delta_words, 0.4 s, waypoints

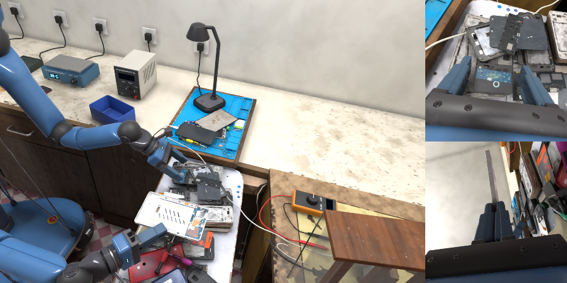R -84 704 428, 79 2 62, -4 100 1, 6. L -53 769 720, 76 64 -7, -9 0 -100, 76. Camera 838, 5 66 75, 100 -8 0

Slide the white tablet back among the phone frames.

R up 1 tipaway 0 close 6 L left 11 up 59 near 29 cw 1 close 40
